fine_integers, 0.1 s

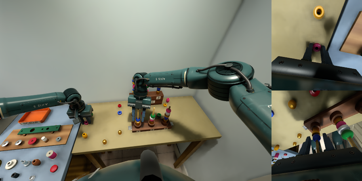R 426 29 865, -41 2 -91, -5 -100 0, 38. L 419 334 793, 0 0 -100, -21 98 0, 26. Base. Camera 113 9 1329, 75 8 -65, 11 -99 0
42589,2938,86522,-30558,751,6575,3829,41871,33381,79337,3355,-31225,-42,2620,0,0,0

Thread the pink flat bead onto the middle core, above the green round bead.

42589,2938,87522,-30559,758,6572,3829,41892,33183,80337,3355,-31232,-28,2132,12,7,4
